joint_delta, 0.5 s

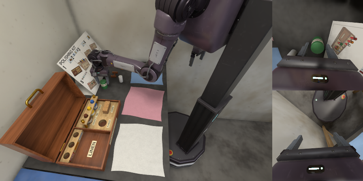R joints -60 23 -16 142 15 -78 13, 153 -189 933, 0 0 -100, 0 100 0, 110. L joints 9 4 23 82 14 -91 -80, 456 412 873, 0 0 -100, 67 74 0, 59. Torso joints 886. Base. Camera -237 602 1508, 56 -37 -74, -60 -80 -5

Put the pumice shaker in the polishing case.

L503496505479496522499500 B500500500
